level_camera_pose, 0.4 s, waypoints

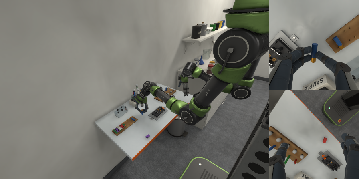R 357 607 950, 0 100 0, 8 0 -100, 126, tips 0 -75 146, 12 74 147, -12 74 147. L -2 687 804, 0 100 1, -100 0 2, 8, tips 0 12 144, 12 -13 146, -12 -13 146. Base. Camera 1611, -5 51 86, 100 9 0
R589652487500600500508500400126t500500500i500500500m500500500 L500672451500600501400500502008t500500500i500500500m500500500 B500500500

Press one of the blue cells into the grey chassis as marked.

Rt500501500i500499500m500499500 L523672460501600501419501559000t500495498i500505498m500505498
